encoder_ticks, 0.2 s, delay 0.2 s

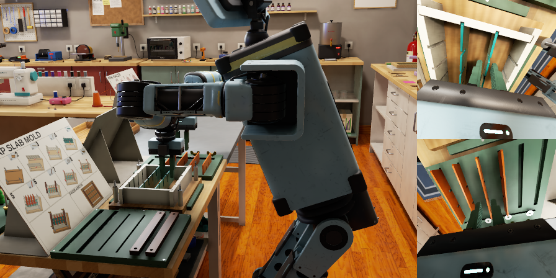R joints 101 64 -92 123 -101 83 -31, 400 -294 77, 0 0 -100, 100 0 0, 20. L joints 111 0 -108 93 -91 73 3, 396 -70 48, -1 1 -100, -100 0 1, 20. Torso joints 445. Base. Camera -27 1306 555, 19 -95 -26, -98 -19 -2
3199,2780,1003,3446,904,2991,1698,20,3316,2044,821,3101,1013,2877,2082,20,445,0,0,2048

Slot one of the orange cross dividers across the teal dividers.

3187,2756,999,3444,889,2986,1722,20,3358,2152,823,3233,1015,2882,2099,27,445,0,0,2048
